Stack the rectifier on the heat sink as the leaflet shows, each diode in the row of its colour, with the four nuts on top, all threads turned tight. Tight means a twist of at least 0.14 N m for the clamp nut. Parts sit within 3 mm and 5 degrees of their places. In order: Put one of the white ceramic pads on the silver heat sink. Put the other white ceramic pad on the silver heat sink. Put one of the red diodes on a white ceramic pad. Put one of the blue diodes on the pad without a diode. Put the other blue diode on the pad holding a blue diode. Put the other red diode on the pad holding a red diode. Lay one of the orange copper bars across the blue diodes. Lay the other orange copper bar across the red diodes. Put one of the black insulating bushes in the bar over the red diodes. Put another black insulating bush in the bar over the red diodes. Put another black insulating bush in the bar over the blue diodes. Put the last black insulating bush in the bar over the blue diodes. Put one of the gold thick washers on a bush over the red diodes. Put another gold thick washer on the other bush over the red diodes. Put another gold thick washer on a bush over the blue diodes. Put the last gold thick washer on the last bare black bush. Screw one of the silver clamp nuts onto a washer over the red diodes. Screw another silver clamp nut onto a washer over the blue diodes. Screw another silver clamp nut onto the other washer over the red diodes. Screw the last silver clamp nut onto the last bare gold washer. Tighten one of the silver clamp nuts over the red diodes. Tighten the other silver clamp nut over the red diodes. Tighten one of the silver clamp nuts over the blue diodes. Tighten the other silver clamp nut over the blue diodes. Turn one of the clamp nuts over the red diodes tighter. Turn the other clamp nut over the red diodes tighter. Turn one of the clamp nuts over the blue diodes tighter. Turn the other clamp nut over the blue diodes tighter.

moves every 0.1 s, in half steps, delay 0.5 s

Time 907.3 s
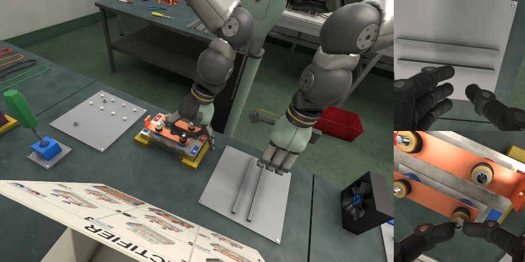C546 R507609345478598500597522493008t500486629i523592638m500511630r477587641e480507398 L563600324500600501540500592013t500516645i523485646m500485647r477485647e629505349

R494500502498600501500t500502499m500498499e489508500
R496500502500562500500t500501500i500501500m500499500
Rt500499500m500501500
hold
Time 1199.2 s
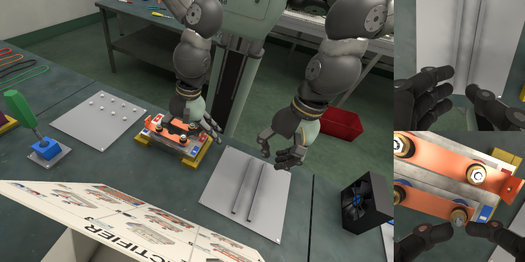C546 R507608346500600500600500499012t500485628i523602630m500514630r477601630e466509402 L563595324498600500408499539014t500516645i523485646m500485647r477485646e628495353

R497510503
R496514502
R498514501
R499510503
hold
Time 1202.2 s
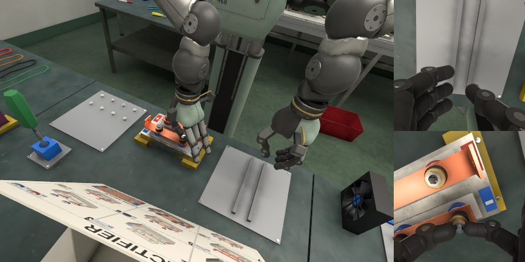C546 R507611345500600500567500426007t500487628i523583644m500512631r477579645e465514401 L563595324498600500408499539014t500516645i523485646m500485647r477485646e628495353

R500500500500548500500
R500500500500548500500
R498500501498548501500e504498498
R498500501498548501500
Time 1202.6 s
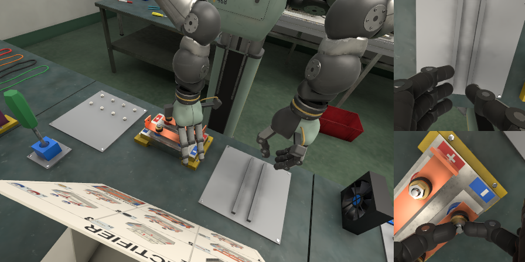C546 R507611346500600500540500409007t500487628i523583644m500512631r477579645e465513401 L563595324498600500408499539014t500516645i523485646m500485647r477485646e628495353

R498500501500536500500e504500498
R497500499499522498500
R499500498500518500500
R500500500500518500500
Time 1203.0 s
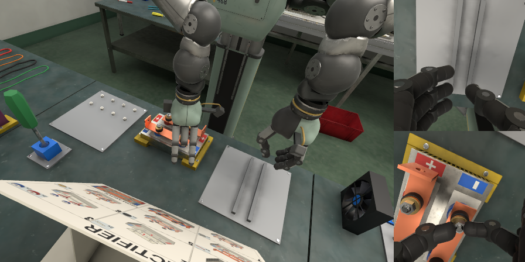C546 R507611346500600500500500400007t500487629i523583644m500512630r477579645e465515401 L563595324498600500408499539014t500516645i523485646m500485647r477485646e628495353

R500500500498516501500
R499498503500496500500
hold
hold
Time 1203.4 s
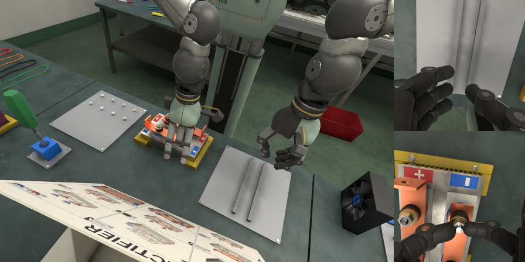C546 R507611346500600500478500402007t500487629i523583644m500512631r477579645e465514401 L563595324498600500408499539014t500516645i523485646m500485647r477485646e628495353

hold
hold
Rt500511493i500504498m500482488
Rt500503498i500501499m500494497
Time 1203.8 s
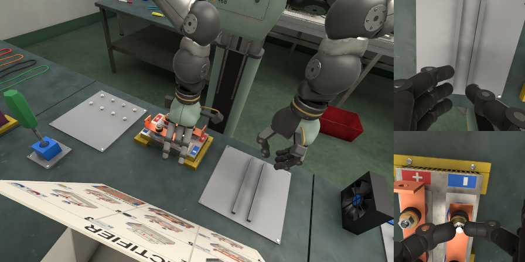C546 R507611346500600500473500404007t500487629i523583644m500512631r477579645e465515401 L563595324498600500408499539014t500516645i523485646m500485647r477485646e628495353

Rt500499500i500499500m500500501
Ri500499501m500501500
R499498503t500499500
R499496503t500499500m500501499
R499484503t500498500i500504498m500501500r500506497
R499474503500496500500m500501500
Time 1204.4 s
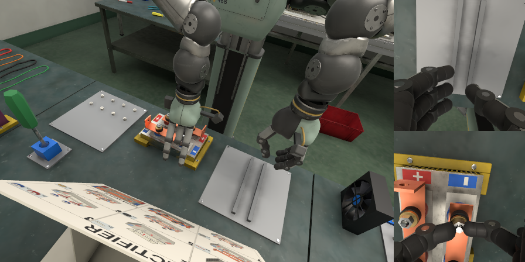C546 R507611346500600500473500404007t500487629i523584643m500512631r477579645e465515401 L563595324498600500408499539014t500516645i523485646m500485647r477485646e628495353

R492472506500474500500t500499500i500509494r500512493
R485478511500446500500i500506496r500513492
R483486512500422500500i500510492r500513491e493468509
R485494511499408498500i500506495r500511492e499468507
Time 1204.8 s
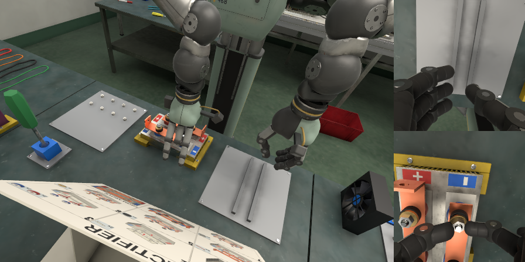C546 R507611345500600500473500404010t500485629i523584643m500513631r477579645e465515401 L563595324498600500408499539014t500516645i523485646m500485647r477485646e628495353

R484496509499402498500r500508494
R482498510500400500500i500510491r500505496
R481498512500400500500i500511491
R481498512499402498500r500501499e501472508
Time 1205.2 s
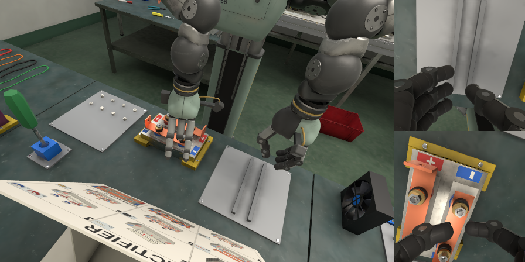C546 R505605346500600500502500400012t500484629i523591638m500514631r477592637e463510402 L563595324498600500408499539014t500516645i523485646m500485647r477485646e628495353

R481498512500400500500i500506495r500502498e504468509
R481498512500400500500e507472506
R481500512500400500500e505474507
R481500511499402498500e503478507
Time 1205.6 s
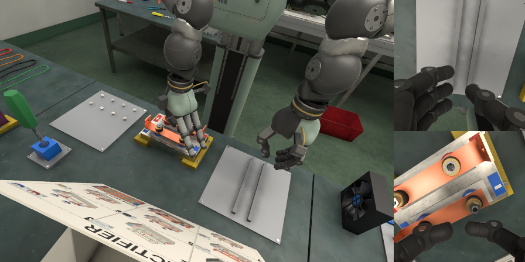C546 R501605348500600500569500428012t500484629i523595636m500514631r477602630e462503404 L563595324498600500408499539014t500516645i523485646m500485647r477485646e628495353

R481498511499400498500e496490506
R481498511500400500500e489502505
R481498512500400500500e489502505
R483498512500402500500e487504506
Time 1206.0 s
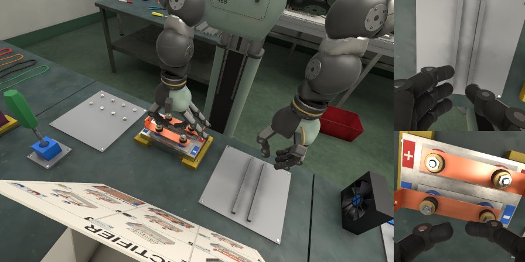C546 R497605350500600500600500496012t500484629i523602629m500514631r477601631e462497407 L563595324498600500408499539014t500516645i523485646m500485647r477485646e628495353

R482498510498402501500e485508504
R485500511500402500500e489502505
R489500509500406500500e492506501
R490502507500418500500
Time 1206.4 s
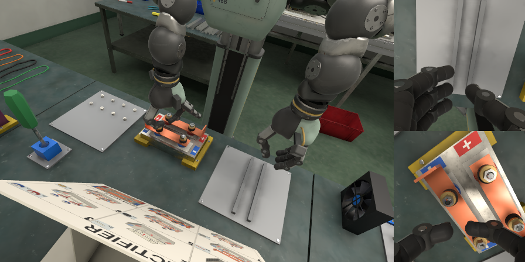C546 R493605352500600500575499566012t500484629i523603629m500514631r477601631e461493409 L563595324498600500408499539014t500516645i523485646m500485647r477485646e628495353

R490510507500452500500
R490514507500482500500e491514499
R494510507e488518498
R497504503
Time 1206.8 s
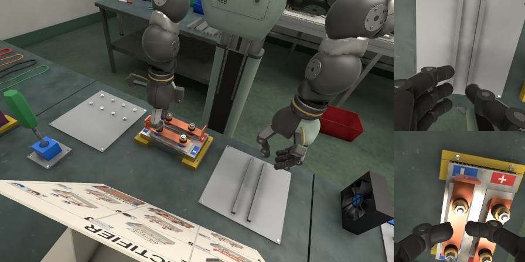C546 R490605354500600500510500600012t500484629i523603629m500514631r477601631e458493410 L563595324498600500408499539014t500516645i523485646m500485647r477485646e628495353

hold
hold
R501504502
R501512502
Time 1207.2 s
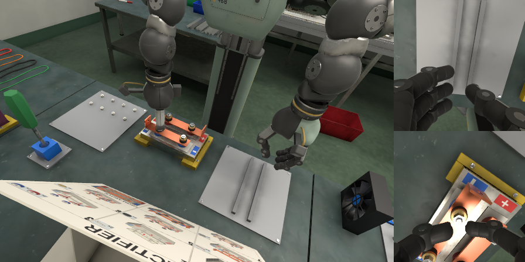C546 R488607355500600501479499598012t500484629i523603629m500514631r477601631e456494411 L563595324498600500408499539014t500516645i523485646m500485647r477485646e628495353

R499516503
R500514504
hold
hold
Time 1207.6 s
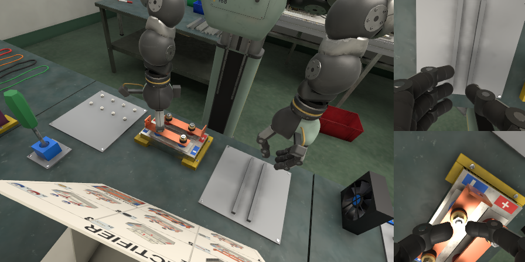C546 R488608355500600501480499598012t500484629i523603629m500514631r477601631e456495410 L563595324498600500408499539014t500516645i523485646m500485647r477485646e628495352

Rt500502500m500498500r500502498
Rt500505500m500495500
Rt500502500
Rt500502499m500496498r500502498
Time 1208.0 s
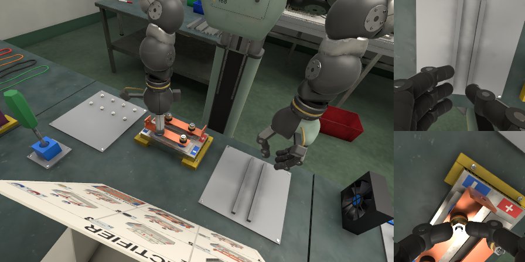C546 R488611355500600501480499598012t500484629i523603629m500514630r477601631e456498409 L563595324498600500408499539014t500516645i523485646m500485647r477485646e628495352

Rt500508495i500497502m500487491r500499500
Rt500513491i500494505m500479485r500496503
Rt500515490i500494505m500478484r500494505
Rt500515490i500494505m500477484r500495504
Ri500494505r500497502
Rt500515490i500493505r500497502
Ri500493505
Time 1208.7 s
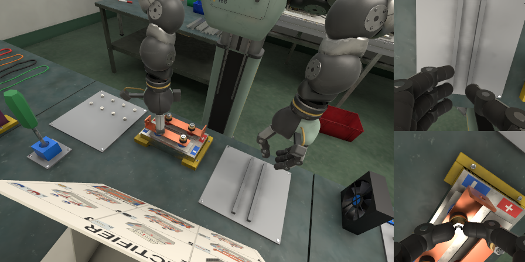C546 R488611355500600501480499598008t500486629i523602630m500511630r477599632e456498409 L563595324498600500408499539014t500516645i523485646m500485647r477485646e628495352

R499500503499506498500i500496503r500497502
R501500502499534498500i500496502r500497502
R501500502500566500500i500499500
R501500502500580500500
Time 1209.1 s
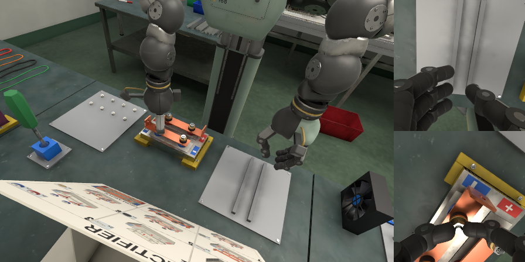C546 R488611355500600501480499598007t500486628i523594637m500511630r477591639e456498409 L563595324498600500408499539014t500516645i523485646m500485647r477485646e628495352

R501500502500578500500i500496502
R501500502500566500500i500494503e497518497
R501500502500554500500
R501500502500546500500i500495502
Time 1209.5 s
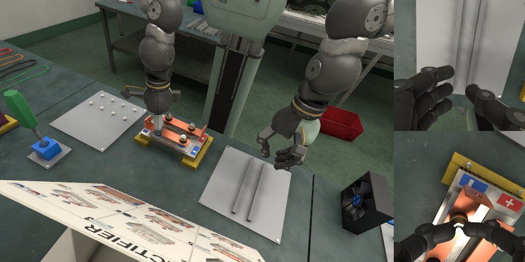C546 R488611355500600500490500600007t500487628i523588641m500511630r477588640e455499410 L563595324498600500408499539014t500516645i523485646m500485647r477485646e628495352

R501500502500542500500i500496502
R501500502500544500500
R501500502500542500500
R501500502500524500500
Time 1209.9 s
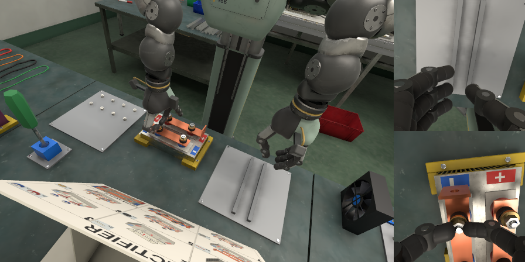C546 R488611355500600500550500587007t500487629i523583643m500511630r477587641e452503410 L563595324498600500408499539014t500516645i523485646m500485647r477485646e628495353

R501500502500508500500
hold
hold
R501498502t500508496m500487493
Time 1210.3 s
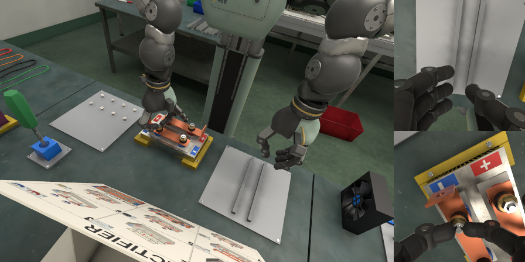C546 R488611355501600500576499565007t500487629i523579645m500511630r477587641e450506410 L563595324498600500408499539014t500516645i523485646m500485647r477485646e628495353

Rt500499500m500499500
Rm500501500
R501498502500498500500t500499500
Rt500499500m500501500
R499498503498492501500t500499500
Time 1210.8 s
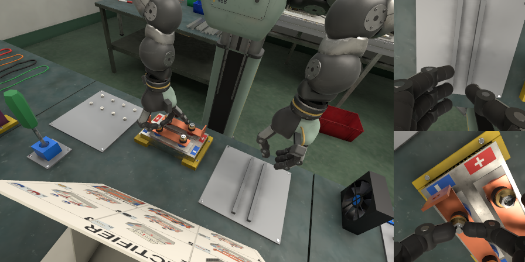C546 R488611355500600500580499559007t500486629i523579645m500511630r477587641e450507410 L563595324498600500408499539014t500516645i523485646m500485647r477485646e628495353

R497498503498462501500m500501500
R497498503500428500500t500499500e514480496
R499498503500412500500m500501499
R499498503500410500500m500500499
